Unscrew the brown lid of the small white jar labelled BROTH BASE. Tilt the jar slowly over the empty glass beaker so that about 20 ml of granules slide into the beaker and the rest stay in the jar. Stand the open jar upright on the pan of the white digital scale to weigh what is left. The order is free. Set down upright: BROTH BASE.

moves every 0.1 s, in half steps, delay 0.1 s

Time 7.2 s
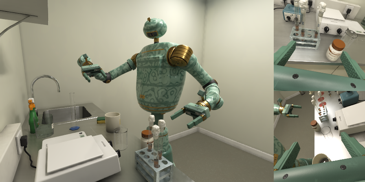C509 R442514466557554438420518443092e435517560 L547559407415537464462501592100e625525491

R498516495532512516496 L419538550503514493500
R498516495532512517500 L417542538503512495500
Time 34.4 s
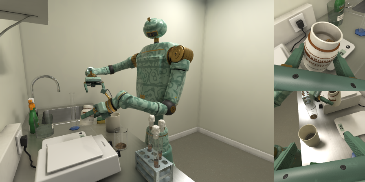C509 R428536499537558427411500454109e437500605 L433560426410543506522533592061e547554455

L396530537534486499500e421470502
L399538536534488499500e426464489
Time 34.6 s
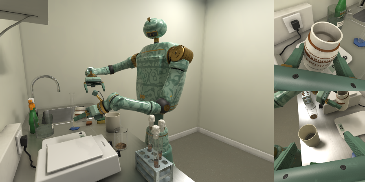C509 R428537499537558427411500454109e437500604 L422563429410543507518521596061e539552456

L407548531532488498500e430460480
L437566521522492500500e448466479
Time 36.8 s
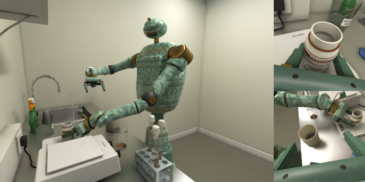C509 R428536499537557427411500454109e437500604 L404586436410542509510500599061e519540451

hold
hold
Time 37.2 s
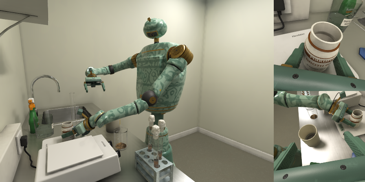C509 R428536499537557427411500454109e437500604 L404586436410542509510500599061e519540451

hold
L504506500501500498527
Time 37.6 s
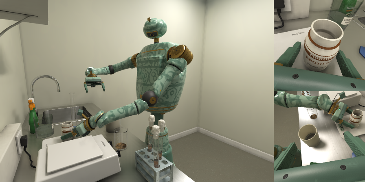C509 R428537499537557427411500454109e437500604 L404587436410542509510500599088e520540451

L503492499
L516480499
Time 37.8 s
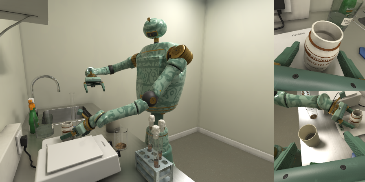C509 R428537499537558427411500454109e437500604 L404586436410542509510500599088e520540451

L532462498500502500507
L551444496499502497500
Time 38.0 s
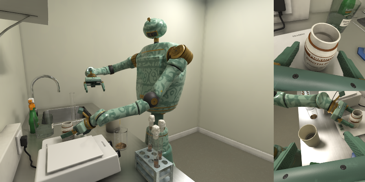C509 R428537499537557427411500454109e437500604 L406583436410542509510500599095e522542451

L563428494498504495510
L569424495498508490500e561528485
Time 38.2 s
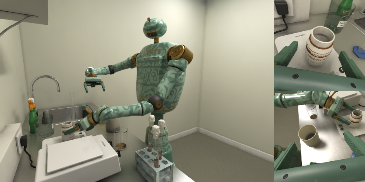C509 R428537499537557427411500454109e437500604 L412577435411544510511500599105e528546451

L566428496498510490505
L553442496500508491500
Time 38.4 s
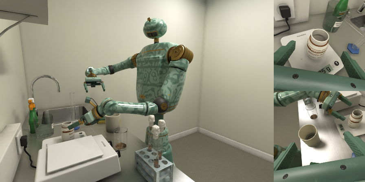C509 R428537499538557427411500454109e437500604 L419569434413547512514501599110e535549450

L539458497501506494500
L521476499
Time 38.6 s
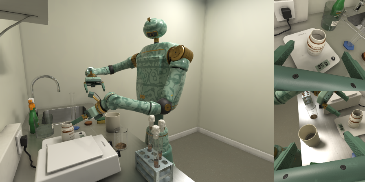C509 R428537499538557427411500454109e437500604 L424564434414549514516500599110e539550447

hold
hold
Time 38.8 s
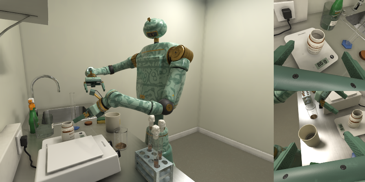C509 R428537499537557427411500454109e437500604 L426562434415550515517500599110e541551445

hold
hold
hold
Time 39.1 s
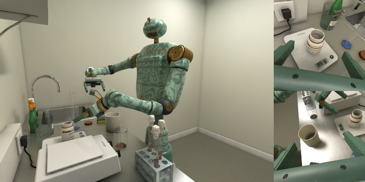C509 R428537499537557427411500454109e437500604 L426562434415550515517500598110e541551445

hold
hold
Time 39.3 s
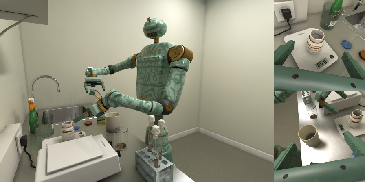C509 R428537499537558427411500454109e437500604 L426562434415550515517500598110e541551445

hold
hold
hold
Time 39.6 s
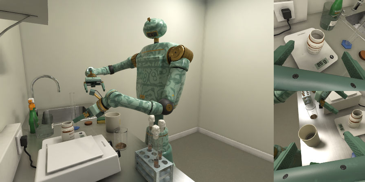C509 R428537499537558427411500454109e437500604 L426562434415550515517500598110e541551445

hold
hold
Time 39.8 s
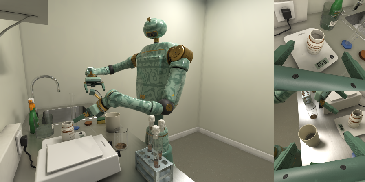C509 R428537499537558427411500454109e437500604 L426562434415550515517500598110e541551445

hold
hold
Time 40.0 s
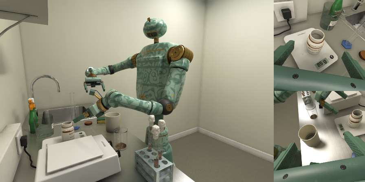C509 R428537499537558427411500454109e437500604 L426562434415550515517500598110e541551445

hold
hold
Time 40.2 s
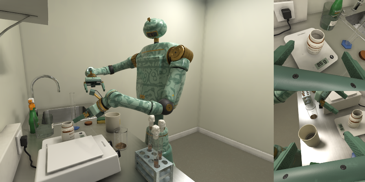C509 R428537499537558427411500454109e437500604 L426562434415550515517500598110e541551445

done
